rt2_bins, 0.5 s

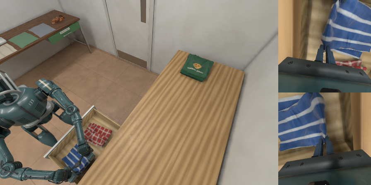R 612 -121 750, 2 14 -99, 100 0 3, 11. L 617 18 751, 4 -14 -99, -100 -1 -4, 9. Base. Camera 1070 137 1902, -35 46 -82, 82 56 -4

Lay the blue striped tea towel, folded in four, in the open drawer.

0 129 127 128 128 128 128 171 129 128 128 127 128 128 170 128 128 128
